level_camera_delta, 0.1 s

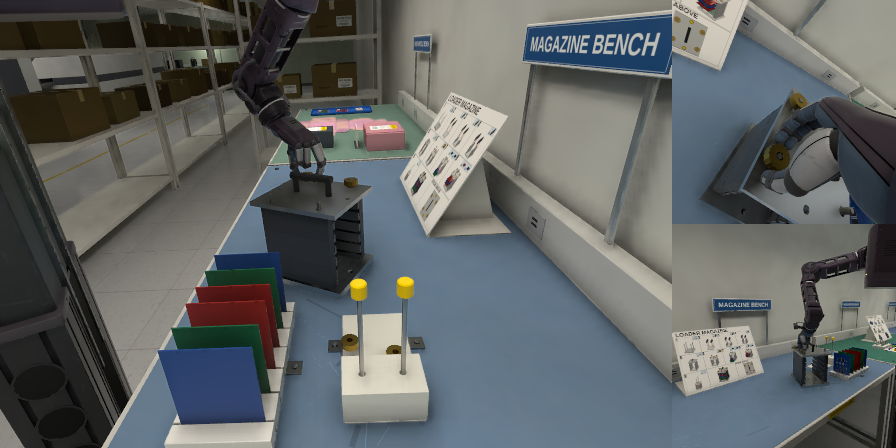R -73 234 739, 0 100 0, 86 0 -50, 32, tips 12 17 104, 20 61 105, 5 62 105, -8 34 55, -18 32 50. Base. Camera 415, -2 43 90, 100 6 0

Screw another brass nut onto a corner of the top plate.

R501500500500500500498t500503500i500498500m500498500r500500500l500500500 B500500500
